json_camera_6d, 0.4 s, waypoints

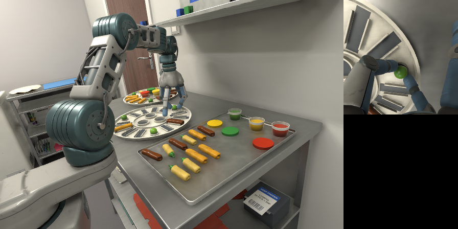R 12 -41 886, 13 92 37, 93 1 -36, 22, tips 0 -20 157, 114 0 146, 0 20 158, -114 0 146. Base. Camera 320, -14 -92 -37
{"arm": {"position": [0.012, -0.041, 0.886], "rotation": [0.338, -0.392, 0.856, 0.932, 0.011, -0.363], "gripper": 0.022, "thumb": [0.000, -0.020, 0.157], "index": [0.114, 0.000, 0.146], "middle": [0.000, 0.020, 0.158], "ring": [-0.114, 0.000, 0.146]}, "base": [0.000, 0.000, 0.000]}

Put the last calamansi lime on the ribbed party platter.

{"arm": {"position": [0.012, -0.042, 0.886], "rotation": [0.338, -0.393, 0.855, 0.932, 0.011, -0.363], "gripper": 0.022, "thumb": [0.000, -0.021, 0.157], "index": [0.114, 0.000, 0.146], "middle": [0.000, 0.022, 0.158], "ring": [-0.114, 0.000, 0.146]}, "base": [0.000, 0.000, 0.000]}
